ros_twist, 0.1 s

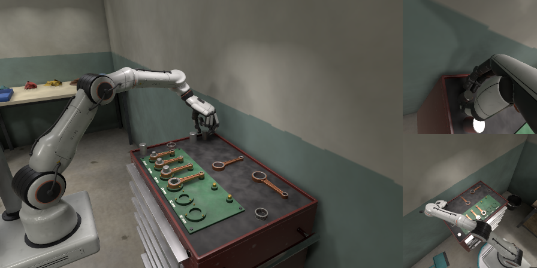R 777 214 49, 0 1 -100, 77 -64 -1, 33, tips 21 39 177, 34 93 178, 9 94 178, -14 57 93, -30 55 84. Base. Camera 197 -810 562, 44 80 -41, 87 -48 -1

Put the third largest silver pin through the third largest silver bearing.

twist: {linear: {x: 0.000, y: 0.000, z: 0.000}, angular: {x: 0.00, y: 0.00, z: 0.00}}
gripper: {position: 0.024}
thumb: {thumb_x: 0.000, thumb_y: 0.013, thumb_z: 0.000}
index: {index_x: 0.000, index_y: -0.013, index_z: 0.000}
middle: {middle_x: 0.000, middle_y: -0.012, middle_z: 0.000}
ring: {ring_x: 0.000, ring_y: 0.000, ring_z: 0.000}
little: {little_x: 0.000, little_y: 0.000, little_z: 0.000}
cmd_vel: {linear: {x: 0.000, y: 0.000}, angular: {z: 0.00}}
